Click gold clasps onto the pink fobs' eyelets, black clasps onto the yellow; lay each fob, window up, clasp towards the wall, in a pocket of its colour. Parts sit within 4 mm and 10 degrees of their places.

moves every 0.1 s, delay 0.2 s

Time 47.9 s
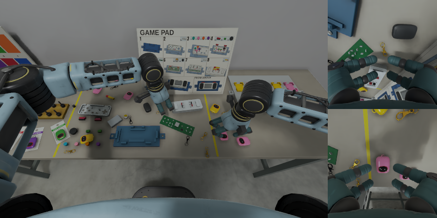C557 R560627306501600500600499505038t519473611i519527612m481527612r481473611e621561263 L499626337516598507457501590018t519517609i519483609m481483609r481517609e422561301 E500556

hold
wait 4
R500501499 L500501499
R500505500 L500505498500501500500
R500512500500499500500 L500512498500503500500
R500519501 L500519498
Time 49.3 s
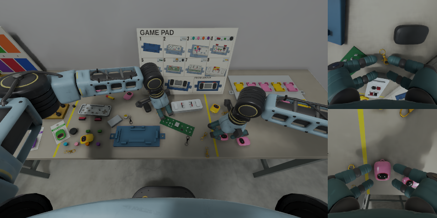C557 R561635307501600500600499506038t519473611i519527612m481527612r481473611e621563263 L499635337516598507462500592018t519517609i519483609m481483609r481517609e423565300 E500556

hold
Rr500499500
Lt500496501i500504501m500505500r500495500
hold
Lt500496501i500504501m500505500r500495500
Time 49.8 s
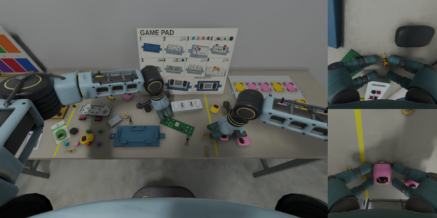C556 R561637307501600500600499506038t519473611i519527612m481527612r481473611e620564264 L499637337516598507462500592016t519516608i519484608m481484609r481516609e423566300 E500556

Rr500499501 Lt500496501i500504501m500505500r500495500
Rt500499501 Lt500496501i500504501m500505500r500495500
Lt500496501i500504501m500505500r500495500
Lt500496501i500504501m500505500r500495500
Lt500496501i500504501m500504500r500496500
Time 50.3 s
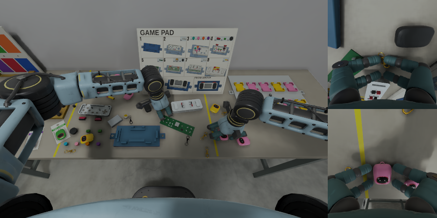C556 R561637307501600500600499506038t519473611i519527612m481527612r481473611e620564264 L499637337516598507462500592002t519509609i519491608m481492609r481508609e423566301 E500556

Lt500501500i500500501m500501499r500499499
Lt500499498i500502498m500502497r500497497
Lt500499498m500503497
Rr500498501 Lt500498499i500503499
Lr500497498
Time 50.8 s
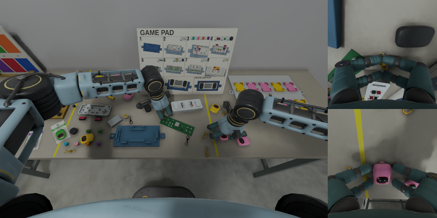C556 R561637307501600500600499506038t519473611i519527612m481527612r481473611e620564264 L499637337516598507462500592000t519507608i519492608m481493609r481506609e423566301 E500556

hold
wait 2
Rt500502498i500497497m500497497r500502498
R500503499t500503498i500497498m500497498r500503498
R500504499i500497498m500497498
R500503499t500504499i500496499m500496499r500504499
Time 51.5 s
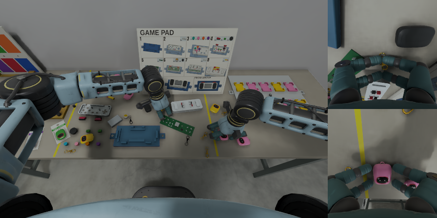C556 R561637307501600500600499506036t519474611i519526610m481526611r481474611e621564264 L499637337516598507462500592000t519507608i519492608m481494608r481506609e423566300 E500556

Rt500505500i500495500m500495500r500505500
Rt500505500i500495500m500495500r500505500
Rt500502499i500496498m500496498r500503498
Rt500506495i500489493m500489493r500511493
R500503499t500511492i500482487m500482487r500517488
Rt500512492i500482487r500518488
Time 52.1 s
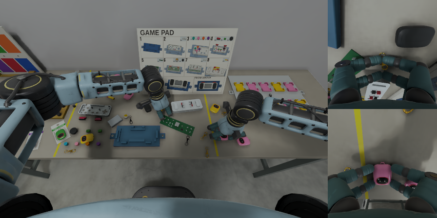C556 R561638307501600500600499506028t519478609i519522609m481522609r481478609e620564264 L499637337516598507462500592000t519507608i519493608m481494608r481506609e423566301 E500556

Rt500509495i500485491m500485491r500515491
Rt500506496i500490495m500491495r500510495
Rt500506496i500489494m500490495r500510494
Rm500490494r500511493
hold
Rt500507495i500488492m500489493r500512492 L500500500
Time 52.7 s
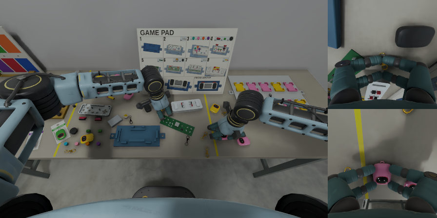C556 R561638307501600501600499506022t519480607i519519607m481518606r481481607e621564264 L499637337516598507462500592000t519507608i519493608m481494608r481506609e423566301 E500556

hold
Rt500508495i500486491m500488492r500513491
hold
Rt500509494i500485490m500486491r500515490
hold
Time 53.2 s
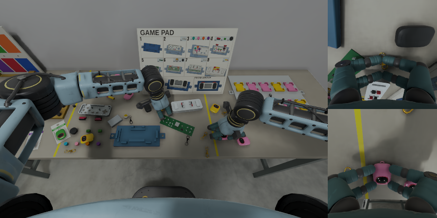C556 R561638307501600501600499506022t519480607i519519607m481518606r481481607e621564264 L499637337516598507462500592000t519507608i519493609m481494608r481506609e423566301 E500556

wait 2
Lt500499500i500502499m500502499r500498499
L499501499i500501500m500501500r500499500
L499502499t500501500i500499500m500498500r500502500
Lt500504500i500496500m500496500r500504500
Lt500506500i500494500m500493500r500507500
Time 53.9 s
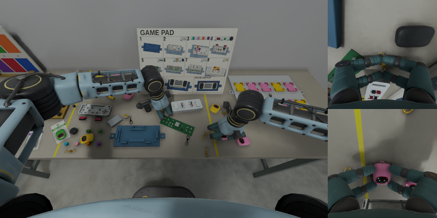C556 R561638307501600501600499506022t519480607i519519607m481518606r481481607e621564264 L499637337516598507462500592000t519507609i519493609m481493609r481506609e423566301 E500556

Lt500511501i500489501m500492500r500508500
Lt500511501i500489501r500507500
Lt500509501i500490501m500496500
Lt500506502i500492502
Lt500504502
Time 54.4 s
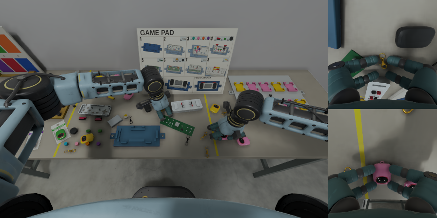C556 R561638307501600501600499506022t519480607i519519607m481518606r481481607e621564264 L499637337516598507462500592017t518517608i519484608m481485609r481515609e423566301 E500556

Lt500501501i500499501m500501499r500499499
Lt500499500i500504499m500503498r500497498
hold
L500500500t500498500
L500499499
L500498499i500501500r500499500
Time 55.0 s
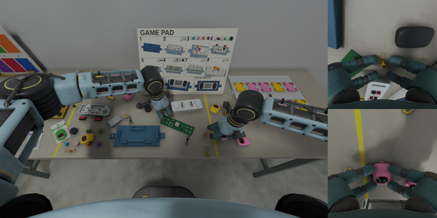C556 R561638307501600501600499506022t519480607i519519607m481518606r481481607e621564264 L499637337516598507462500592020t518519608i519482607m481486608r481514608e423566301 E500556

L500496499t500499500i500501500
L499489500t500499501i500499502m500497502r500503502
L499483500i500499502
L500479500
L500479499
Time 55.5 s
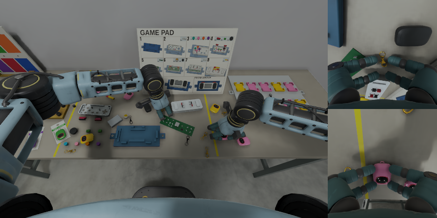C556 R561637307501600501600499506022t519480607i519519607m481518606r481481607e621564263 L499635337516598507462500592017t518517608i519484608m481486608r481514608e423566301 E500556

L500484499
hold
hold
L500499500
hold
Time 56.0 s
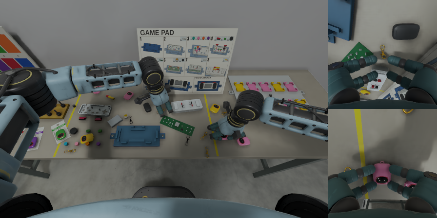C556 R561637307501600501600499506022t519480607i519519607m481518606r481481607e621564263 L499628337516598507462500592017t518517609i519483609m481484609r481516609e422563301 E500556

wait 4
L500500500
hold
hold
L500500500
L500501500500501501500
Rt500509495i500485489r500515489 L500503499499503502500
L501508498498508505500
L502513497497513508500
L502517497497514509500
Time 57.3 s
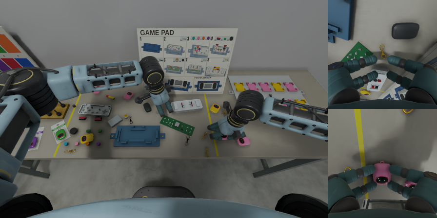C556 R561637307501600501600499506022t519480607i519519607m481518606r481481607e621564263 L499629337515599506463500593017t518517609i519483609m481484609r481516609e423563301 E500556

L501519497498512507500
L500518497499508505500
L500516498
L500510499
hold
